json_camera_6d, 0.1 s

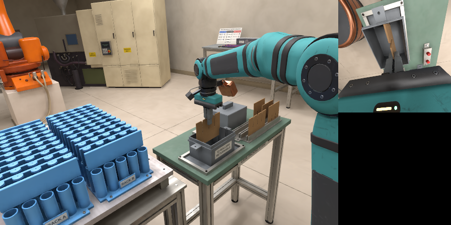R 164 37 955, 9 92 39, -65 -24 72, 2. Camera 536, -8 -92 -38
{"arm": {"position": [0.164, 0.037, 0.955], "rotation": [-0.751, 0.318, -0.579, -0.655, -0.240, 0.717], "gripper": 0.002}}

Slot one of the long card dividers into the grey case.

{"arm": {"position": [0.167, 0.068, 0.968], "rotation": [-0.751, 0.310, -0.583, -0.655, -0.238, 0.717], "gripper": 0.000}}
